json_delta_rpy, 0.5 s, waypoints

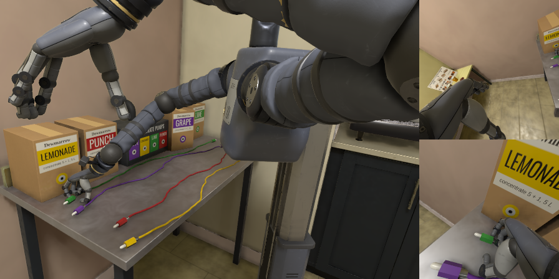R 618 -153 -2, 13 28 -95, 91 -41 0, 26, tips 16 18 106, 16 75 107, 6 44 74, -10 40 66, -22 39 60. L 386 315 441, 0 0 -100, -100 0 0, 96, tips 15 12 123, 21 -106 124, 4 -106 125, -13 -107 122, -28 -104 102. Base. Camera 237 682 523, -10 -95 -30, -99 8 8

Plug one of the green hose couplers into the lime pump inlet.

{"right": {"position": {"x": 10.5, "y": 2.3, "z": -2.5}, "rotation": {"roll": 8.7, "pitch": -3.6, "yaw": 6.5}, "grip": 0.17, "thumb": {"thumb_x": 0.7, "thumb_y": 5.0, "thumb_z": 0.0}, "index": {"index_x": 0.7, "index_y": -9.4, "index_z": 0.3}, "middle": {"middle_x": 0.0, "middle_y": 0.0, "middle_z": 0.1}, "ring": {"ring_x": -0.1, "ring_y": 0.0, "ring_z": 0.1}, "little": {"little_x": 0.8, "little_y": -0.5, "little_z": -0.2}}, "left": {"position": {"x": -0.2, "y": -0.3, "z": 0.1}, "thumb": {"thumb_x": 0.0, "thumb_y": -0.1, "thumb_z": 0.0}}, "base": {"forward": -0.2, "left": 0.0, "turn_left": 0.0}}
